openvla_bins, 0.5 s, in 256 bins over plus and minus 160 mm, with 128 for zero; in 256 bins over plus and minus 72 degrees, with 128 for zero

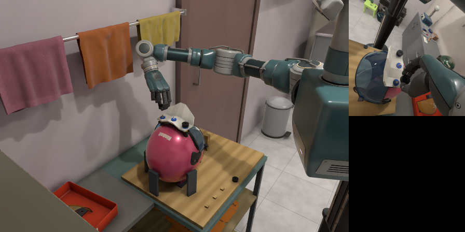R -49 -43 1118, 0 87 49, 51 42 -75, 19, tips 15 30 124, 24 63 124, 6 65 125, -10 43 56, -22 42 51. Base. Camera 1639, 0 -87 -50

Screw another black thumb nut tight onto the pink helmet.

128 129 130 128 127 128 11 127 124 130 128 130 129 128 130 129 128 128 128 128 128 128 128 128 128
